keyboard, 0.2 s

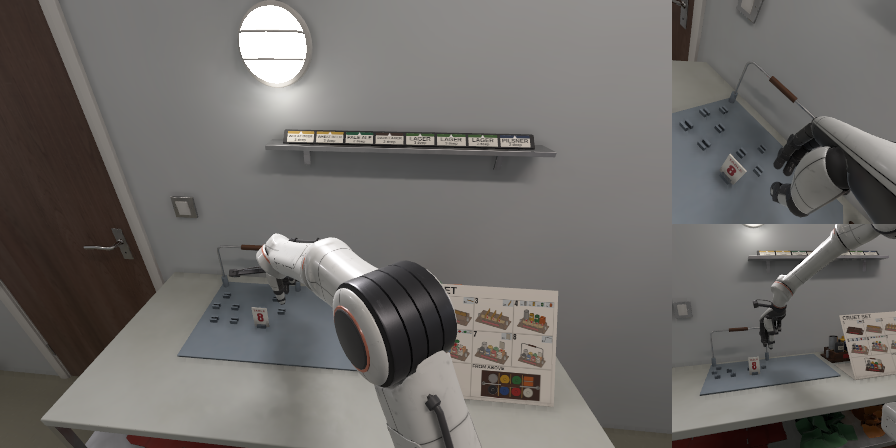R -169 638 683, -1 100 5, -13 -5 99, 20, tips 21 46 176, 34 87 178, 9 87 178, -14 57 94, -31 55 84. Base. Camera 785, 0 49 87, 100 0 0

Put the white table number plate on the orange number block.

> a28 r2 s4 e4
